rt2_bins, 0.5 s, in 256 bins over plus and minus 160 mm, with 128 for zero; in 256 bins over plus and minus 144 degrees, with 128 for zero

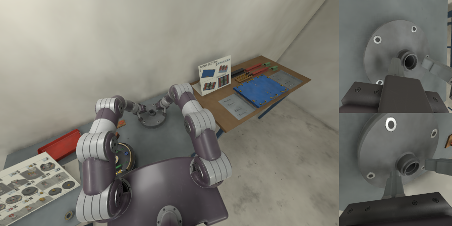R 611 -67 90, 33 38 -86, -13 92 36, 0. L 610 37 90, 32 -38 -87, -13 -92 36, 0. Base. Camera 15 -18 854, 57 -15 -81, -25 -97 0

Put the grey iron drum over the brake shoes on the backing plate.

0 129 138 113 128 128 128 254 128 118 112 128 128 128 255 128 128 128
